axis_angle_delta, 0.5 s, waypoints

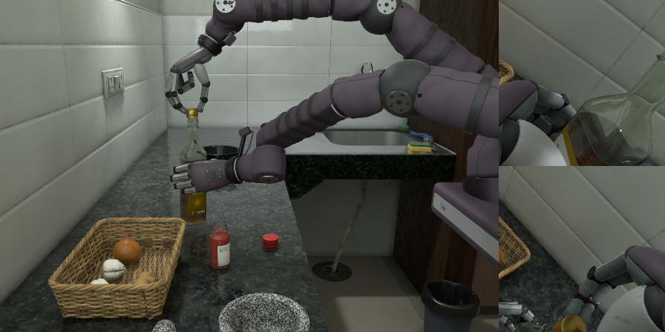R 781 -321 315, -1 -1 -100, 97 26 -1, 24, tips 15 19 139, 24 58 141, 7 59 141, -9 37 58, -23 36 52. L 782 -323 144, 43 -84 -32, -89 -46 0, 55, tips 15 -7 140, 21 -77 140, 4 -78 140, -13 -78 135, -28 -74 120. Camera 642 752 467, -1 -96 -27, -100 1 0

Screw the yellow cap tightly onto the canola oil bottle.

right position: 0.1 0.1 -0.1; rotation: -0.15 -0.99 0.07 0.2; gripper: 0.9; thumb: 0.3 3.1 -0.9; index: -0.3 -1.5 -0.6; middle: -0.1 -1.6 -0.8; ring: 0.0 0.0 0.0; little: 0.0 -0.1 0.0
left position: 0.0 0.0 0.0; rotation: 0.12 0.87 -0.49 0.4; gripper: 4.0; thumb: 0.3 -3.5 -0.7; index: -0.1 2.1 -0.5; middle: 0.0 1.2 -0.3; ring: 0.0 0.4 -0.1; little: 0.0 0.0 0.0
